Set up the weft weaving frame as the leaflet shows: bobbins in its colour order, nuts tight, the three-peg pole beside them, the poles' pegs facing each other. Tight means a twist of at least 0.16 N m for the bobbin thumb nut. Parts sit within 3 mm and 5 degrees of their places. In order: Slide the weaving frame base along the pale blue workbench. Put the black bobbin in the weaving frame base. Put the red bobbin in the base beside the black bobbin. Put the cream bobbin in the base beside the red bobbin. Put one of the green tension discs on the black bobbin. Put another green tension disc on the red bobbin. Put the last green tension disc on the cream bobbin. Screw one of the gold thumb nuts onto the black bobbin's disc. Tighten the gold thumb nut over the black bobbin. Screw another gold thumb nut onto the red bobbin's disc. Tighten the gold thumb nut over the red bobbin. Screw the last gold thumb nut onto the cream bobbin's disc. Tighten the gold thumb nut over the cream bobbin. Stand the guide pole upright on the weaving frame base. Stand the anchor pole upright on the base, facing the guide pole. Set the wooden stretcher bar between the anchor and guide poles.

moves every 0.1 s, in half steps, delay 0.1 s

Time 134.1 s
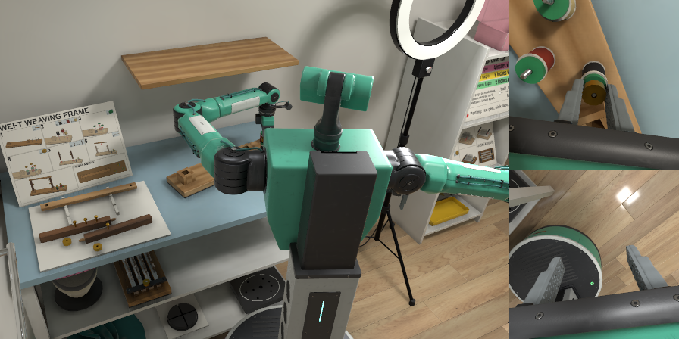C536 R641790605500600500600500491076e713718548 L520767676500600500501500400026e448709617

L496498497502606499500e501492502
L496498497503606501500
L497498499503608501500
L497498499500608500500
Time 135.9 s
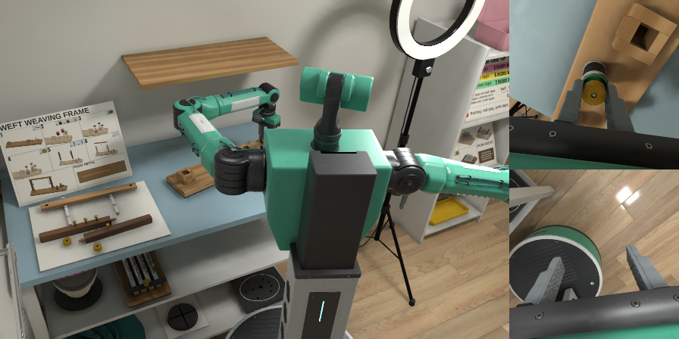C536 R641790605500600500600500491076e713718549 L520767676500600500420500559026e448707617

hold
hold
L497498499500484500500
L497498499500456500500
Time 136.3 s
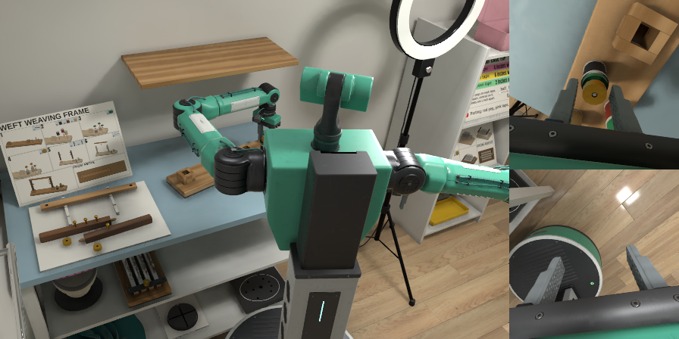C536 R641790605500600500600500491076e713718549 L520767676500600500419500559038e448707617

L499498498500428500500
L498500496500408500500e503500501
L498500496499398498500
L497498499499394498500
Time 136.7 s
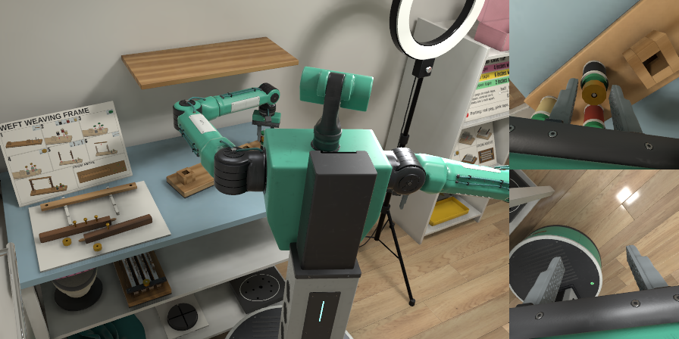C536 R641790605500600500600500491076e713718549 L520767676500600500400500507038e448707617

L497498499500392500500
L499498498500392500500e506500504
L501498497500394500500
L499498498500392500500
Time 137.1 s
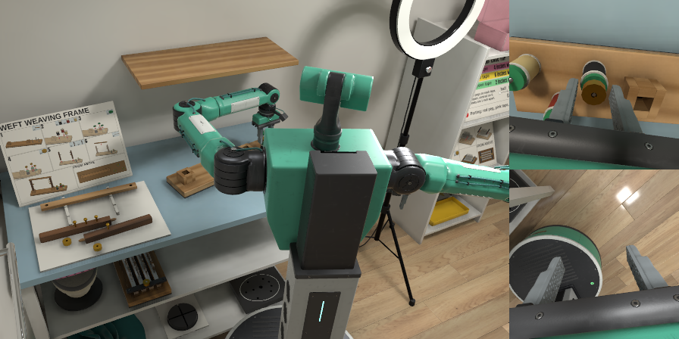C536 R641790605500600500600500491076e713718549 L520767676500600500425500434038e448708617

L498498496499392498500
L496498497499392498500e503506501
L496498497500394500500
L499500498498394501500
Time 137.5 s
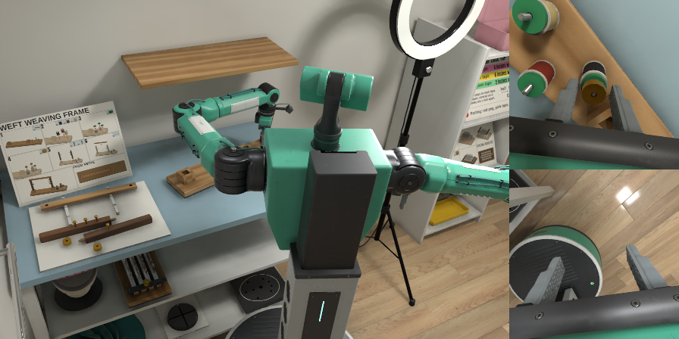C536 R641790605500600500600500491076e713718549 L520767676500600500494500400038e448710616

L499500498499392498500e506504504
L499498498499392498500
L496496497500394500500
L498498496500392500500
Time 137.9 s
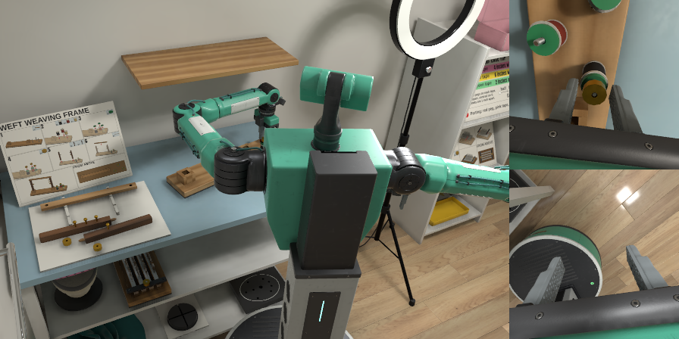C536 R641790605500600500600500491076e713718548 L520767676500600500566500425038e448710616

L499498498500392500500
L499498498500392500500e505506502
L499500498499394498500
L499498498499392498500
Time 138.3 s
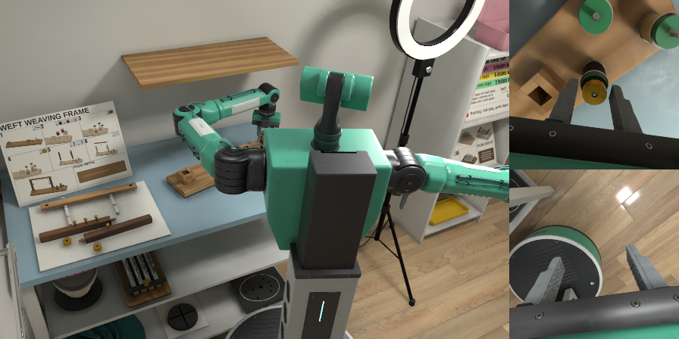C536 R641790605500600500600500491076e713718549 L520767676499600500599501484038e448712616

L496500497500392500500e502508499
L499498498500394500500
L499498498500394500500
L499498498500392500500e504510500
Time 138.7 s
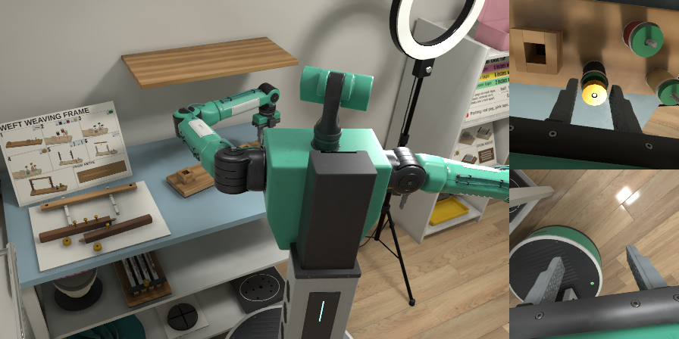C536 R641790605500600500600500491076e713718548 L520767676500600500581500559038e448714616

L496498497500400500500
L498498496500416500500
L499500498499442498500
L499498498502474499500
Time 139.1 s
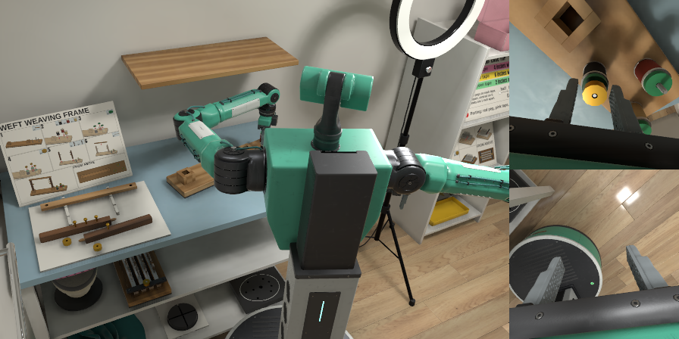C536 R641790605500600500600500491076e713718548 L520767676500600500517500598038e449716616

hold
L499498498500500500500
L497498499500500500461
hold
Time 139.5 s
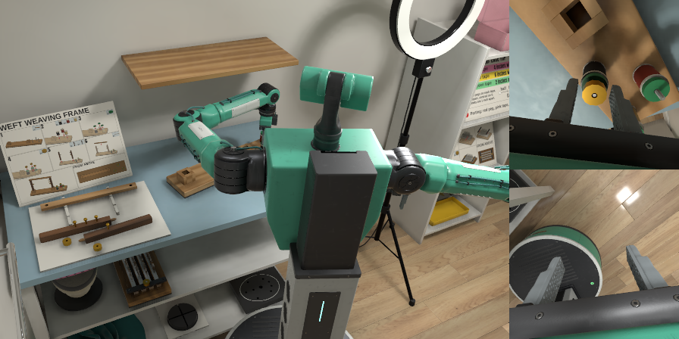C536 R641790605500600500600500491076e713718548 L520767676500600500511500599038e449717616

hold
hold
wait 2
L499498498500528500500
L499498498500560500500e502486504
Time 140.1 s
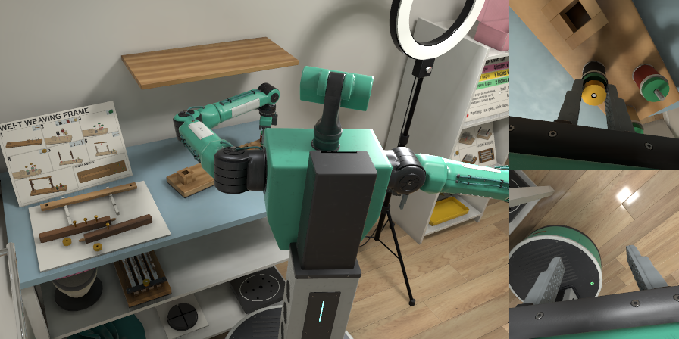C536 R641790605500600500600500491076e713718548 L520767676500600500513500599027e449717616

L499498498500584500500
L498498496500598500500
L498498496500606500500
L498498496500608500500e501490502
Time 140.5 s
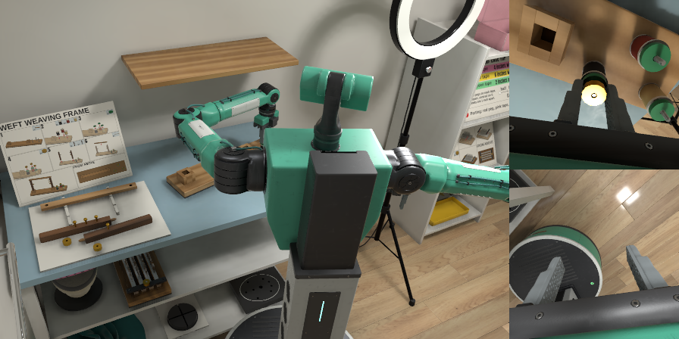C536 R641790605500600500600500491076e713718549 L520767676500600500569500572027e448715616

L498498496500606500500
L498498496500606500500
L498498496500608500500e501490502
L498498496500608500500
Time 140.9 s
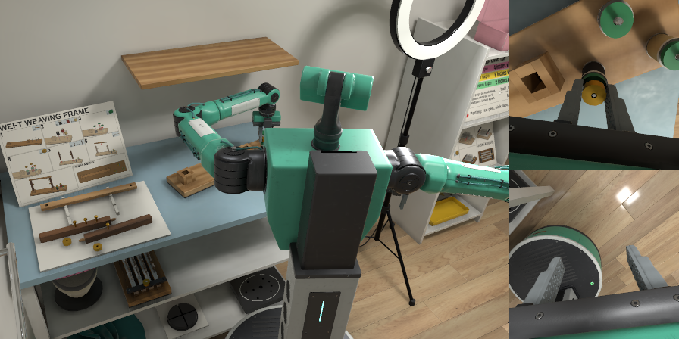C536 R641790605500600500600500491076e713718548 L520767676500600500600500502027e448713616

L498498496502608499500
L498498496502608499500
L498498496500608500500e501488502
L496498497500606500500
